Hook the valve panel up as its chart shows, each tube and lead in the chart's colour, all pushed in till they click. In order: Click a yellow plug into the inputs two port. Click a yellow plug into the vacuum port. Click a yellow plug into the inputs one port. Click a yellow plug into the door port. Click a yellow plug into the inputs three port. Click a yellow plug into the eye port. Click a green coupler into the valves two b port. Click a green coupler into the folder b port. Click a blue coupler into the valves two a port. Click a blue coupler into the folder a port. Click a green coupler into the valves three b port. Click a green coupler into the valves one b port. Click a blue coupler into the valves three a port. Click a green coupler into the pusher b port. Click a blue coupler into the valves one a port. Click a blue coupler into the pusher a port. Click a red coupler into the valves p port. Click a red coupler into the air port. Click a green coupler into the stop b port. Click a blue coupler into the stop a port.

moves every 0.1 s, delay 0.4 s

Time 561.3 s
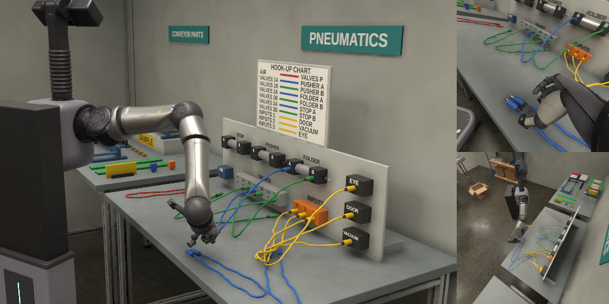C513 R480649595464587534568500573024t513515591i513565592m506537562r492534555e471562613

Rt499494500
Rt499498500
hold
hold
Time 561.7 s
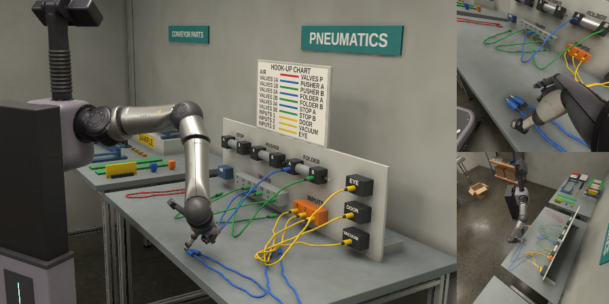C513 R480649595464587534568500573058t513491603i513585605m506537562r492534555e471562613

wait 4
R499500500499501501500
R497500494498503502500
R493501486496506504500
R489502476494510506500
R487503470493512507500
R489506473494510507500
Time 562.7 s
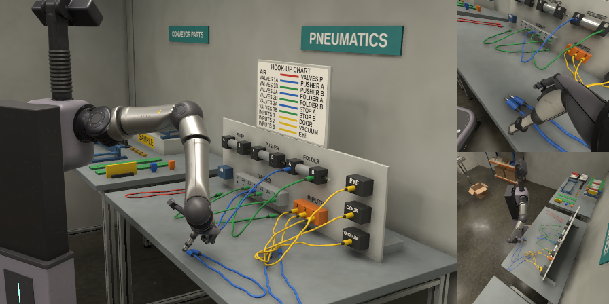C513 R480649595463587534569500573059t513490603i513586605m506537562r492534555e471562613

R492509481495507505500
R495513491497504503500
R498514498
R499513503
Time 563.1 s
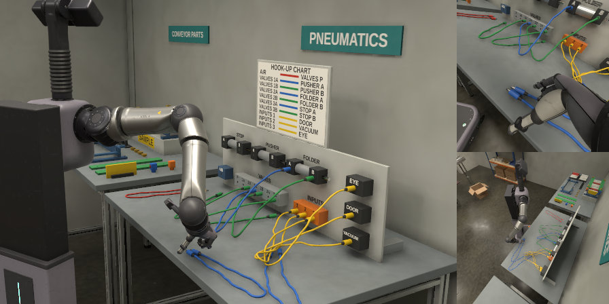C513 R477650587461586533576510564059t513490603i513586605m506537562r492534555e471565611

R500510507
R501506512
R502502515
R504500517e501490504
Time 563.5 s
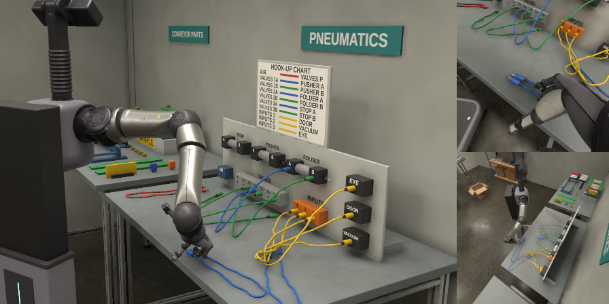C513 R475655583460586532578514560059t513490603i513586605m506537562r492534555e470568609

R506500518i500504499
R508500517i500505498
R508500515i500505498
R508500513i500504498
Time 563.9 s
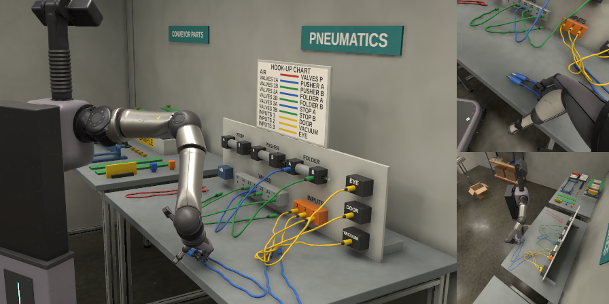C513 R476657586460586532579514560059t513490603i513586605m506537562r492534555e471567610

R507499511
R504494507
R502488504t500504501i499495501
R502484502501502499500t500509500i499484496
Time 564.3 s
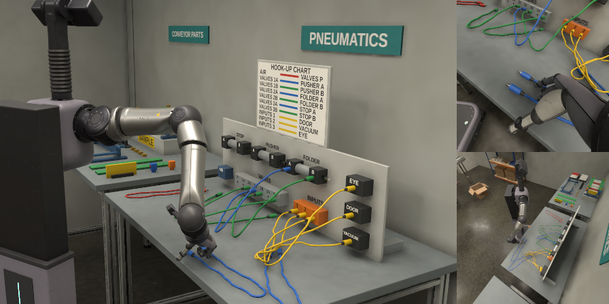C513 R478657592460586532579514560061t513490603i513589603m506537562r492534555e471564611

R505484504502505497500t500512495i500480488
R510487508504510495500t500513488i501485488
R514490513505513493500t500511488i501490493
R516492514505514492500t500511491i501490498
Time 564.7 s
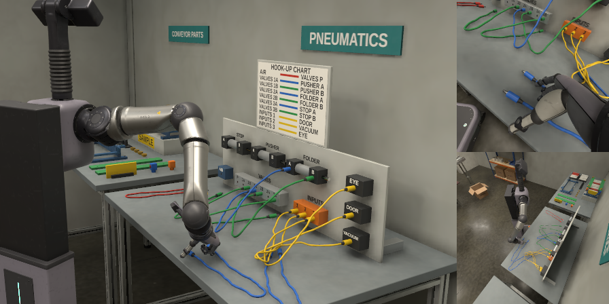C513 R480655594460586532579514560058t513492604i513587603m506537562r492534555e472561613

R515494513504512492500t500511496i500495500
R510496509502508495500t501509498i501495500
R505497505501504497500t500501499i501495499
Rt500506498i502488495m500500498r500500499
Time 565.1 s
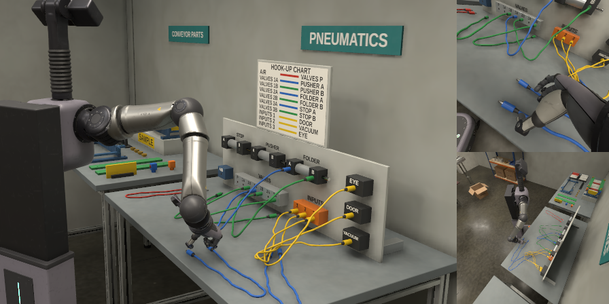C513 R484651597469586540586507551030t513509593i513566592m506537562r492534555e471558615

R499499501t500501500i500499500m499500500r500500501
Rt500502501i499503502
R499500502m500500501
R500502505
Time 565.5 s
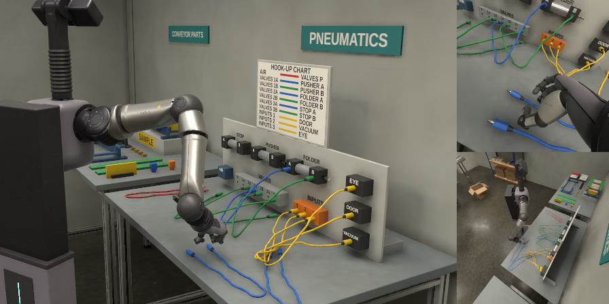C513 R488649599478587545590500543016t513518590i515556590m506537562r492534555e471557615

R500505511i500501500
R501509518500499500500
R501513524
R501516524500498500500
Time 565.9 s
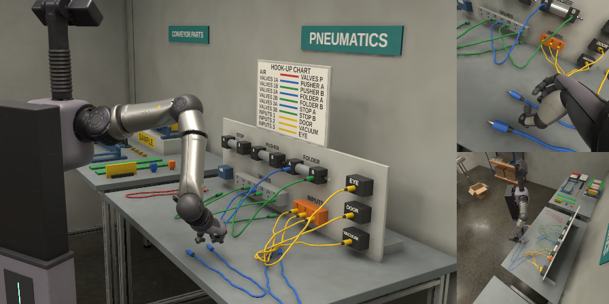C513 R487650600478587545590500543016t513520591i514559592m505537562r492534556e471557615

R500518520
R500518512
R499516506
R500512503
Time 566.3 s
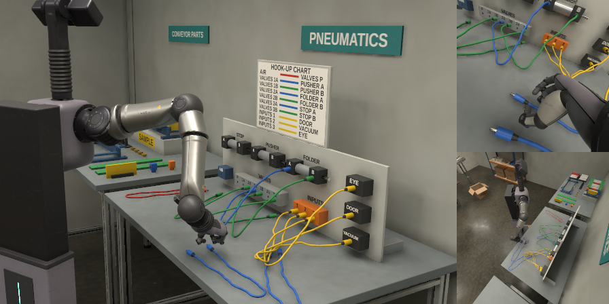C513 R488653605478587545590500544016t513520591i514559592m505537562r492534556e472557616

R499509501
R500505501
hold
Rr500499500
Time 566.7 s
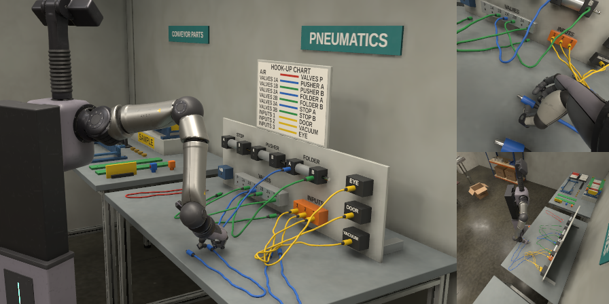C513 R488659609477587545589500545016t513520591i514559592m505537562r492534556e472560614

Rt501505500i500496500
Ri500495500
Ri501495500
Ri501495500
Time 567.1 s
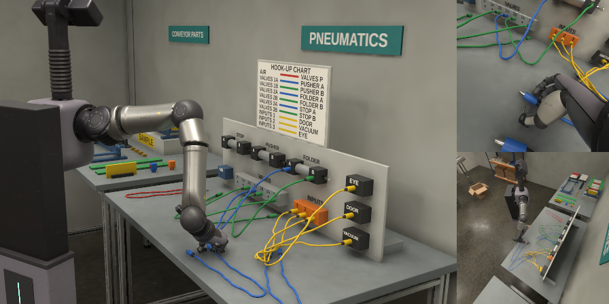C513 R488661609478587544589500545016t513520591i514559592m505537562r492534556e472561614

Ri500495500
Rt500502500i500495500
Rt500503500i500495500
Rt500503500
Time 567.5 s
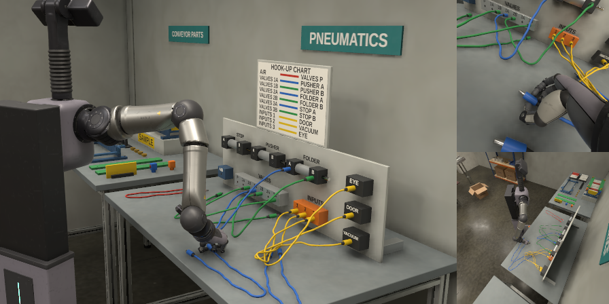C513 R488661609478587544589500545009t514524591i515554592m505536561r492533556e472561614

Rt500504497i501495497
Rt502514492i503486491m500500498r500500498
Rt503522486i505479484m500500497
Rt503524485i505478483r500500497
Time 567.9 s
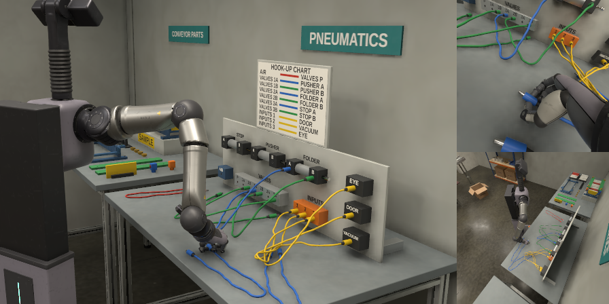C513 R488661609478587544589500545005t514526591i515549592m505536562r492533556e472561614

R499499501t503520488i504482487m500500497
Rt502516492i503485491r500500498
Rt502511494i502489494m500500497r500500498
Rr500500498
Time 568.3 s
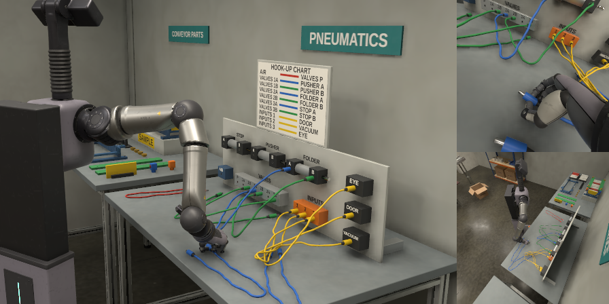C513 R488661609477587544589500545002t514528590i516547591m505536559r492533553e472561614

Rt501512494i502488493m500500497r500500498
hold
Rr500501498
Rm500501499
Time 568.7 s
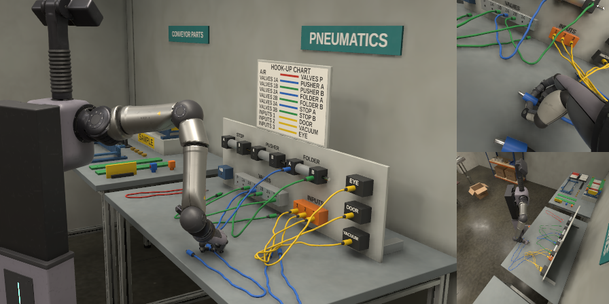C513 R488661609477587544589500545003t515527590i516547592m506537556r492533551e472561614

hold
Rm500501499r500501499
hold
hold
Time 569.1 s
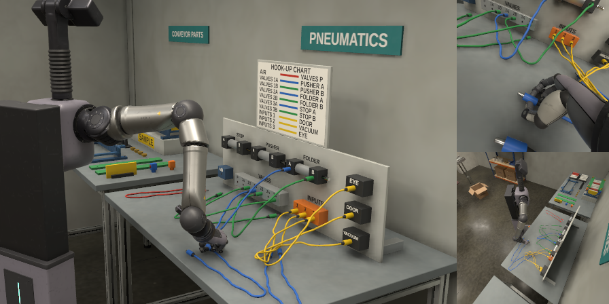C513 R488661609477587544589500545002t514527590i517547592m506537554r492534549e472561614

Rr500501499
hold
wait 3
R499496502
R498493503
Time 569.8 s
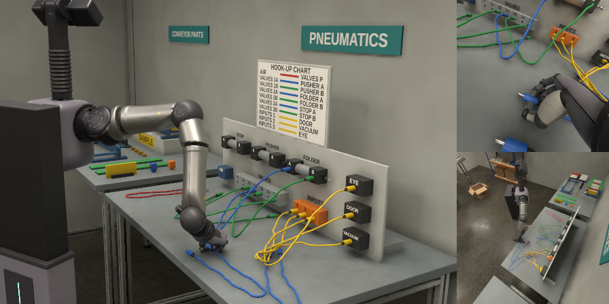C513 R488661609477587544589500545003t514527590i517547592m505538553r491536547e472561614

R495489508500501500500
R492486513500502500500
R488486520500503500500
R486488524500504500500
R486492523
R489494518500502500500t503515493i502486491
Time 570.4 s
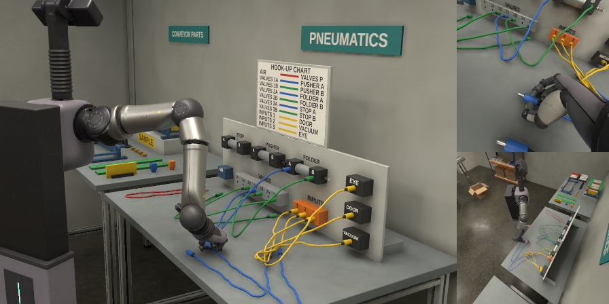C513 R487659611478587545590500544003t513527590i517547592m505538553r491536547e472558616

R493496511500501500500t503517491i502484489
Rt503513494i502487493
R499499502t503512495i502488494
Ri502488493
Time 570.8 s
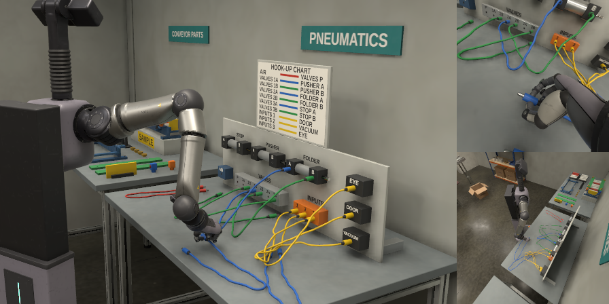C513 R483655618480587545591500541003t513527590i517547592m505538553r491536547e472553619

hold
hold
hold
hold
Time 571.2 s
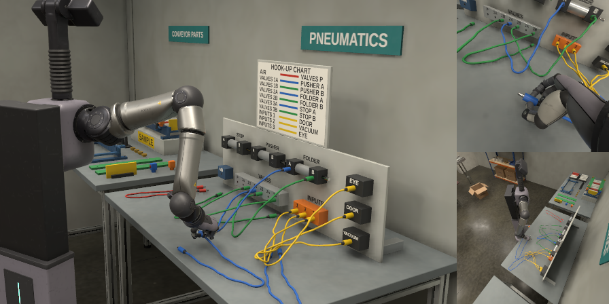C513 R482655620480587546592500540003t513527590i515547592m505538553r491536547e471552620

hold
B504507500
B510520500
B518535500
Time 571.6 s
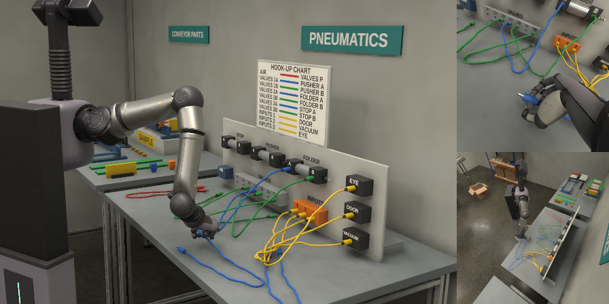C513 R482655620480587546592500540003t513527590i517547592m505538553r491536547e472552620

B523544501
B524546501
B520540500
B514528500
